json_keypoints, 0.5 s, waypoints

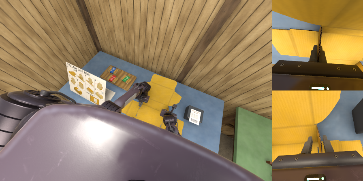R 437 -123 78, 59 -2 -81, -3 -100 0, 30. L 415 108 46, -38 1 -92, -3 -100 0, 2. Base. Camera 118 24 877, 44 18 -88, 38 -93 0
{"right": {"points": [366.5, -121.1, 175.1, 437.6, -98.0, 77.8, 436.1, -148.4, 77.9]}, "left": {"points": [460.7, 106.4, 157.0, 414.4, 96.7, 46.1, 415.1, 119.2, 46.2]}, "base": [0.0, 0.0, 0.000]}

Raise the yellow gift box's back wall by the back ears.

{"right": {"points": [304.4, -111.4, 220.0, 367.9, -83.8, 117.3, 355.0, -143.7, 111.6]}, "left": {"points": [401.8, 108.1, 147.5, 399.2, 98.5, 27.5, 399.7, 118.5, 27.5]}, "base": [0.1, 0.0, 0.000]}
